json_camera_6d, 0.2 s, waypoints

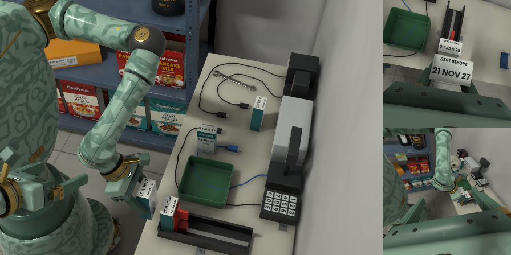R -272 95 904, 48 -22 85, 88 16 -45, 110. L -116 187 1134, 50 65 57, -26 74 -62, 55. Base. Camera 1124, 0 -63 -77
{"right": {"position": [-0.272, 0.095, 0.904], "rotation": [0.039, -0.962, -0.270, 0.878, 0.162, -0.451], "gripper": 0.110}, "left": {"position": [-0.116, 0.187, 1.134], "rotation": [0.826, -0.159, -0.541, -0.264, 0.739, -0.619], "gripper": 0.055}, "base": [0.000, 0.000, 0.000]}

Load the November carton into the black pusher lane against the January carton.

{"right": {"position": [-0.271, 0.094, 0.904], "rotation": [0.033, -0.963, -0.269, 0.879, 0.156, -0.450], "gripper": 0.110}, "left": {"position": [-0.078, 0.196, 1.140], "rotation": [0.843, -0.202, -0.499, -0.259, 0.661, -0.705], "gripper": 0.052}, "base": [0.000, 0.000, 0.000]}
